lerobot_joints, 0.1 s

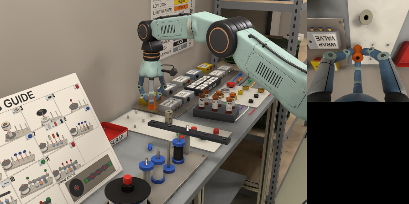R joints 19 49 42 4 80 -81, 613 -216 78, 0 1 -100, 48 88 1, 22, tips 0 -20 146, 16 9 146, -16 9 146. Torso joints 212. Base. Camera -57 858 543, 49 -80 -35, -85 -52 0
{"j1.pos": 19.5, "j2.pos": 49.1, "j3.pos": 42.1, "j4.pos": 3.8, "j5.pos": 79.6, "j6.pos": -81.1, "grip.pos": 15, "thumb_x.pos": 0.0, "thumb_y.pos": -19.6, "thumb_z.pos": 145.7, "index_x.pos": 16.3, "index_y.pos": 9.5, "index_z.pos": 146.2, "middle_x.pos": -16.1, "middle_y.pos": 8.9, "middle_z.pos": 146.2, "t1.pos": 211.7, "forward.pos": 0.0, "left.pos": 0.0, "turn_left.pos": 0.0}

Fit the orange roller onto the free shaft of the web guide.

{"j1.pos": 19.2, "j2.pos": 46.6, "j3.pos": 43.2, "j4.pos": 3.7, "j5.pos": 80.9, "j6.pos": -80.7, "grip.pos": 5, "thumb_x.pos": 0.0, "thumb_y.pos": -5.3, "thumb_z.pos": 139.2, "index_x.pos": -3.7, "index_y.pos": -3.0, "index_z.pos": 134.2, "middle_x.pos": 4.4, "middle_y.pos": -2.1, "middle_z.pos": 134.2, "t1.pos": 211.8, "forward.pos": 0.0, "left.pos": -0.2, "turn_left.pos": 0.0}
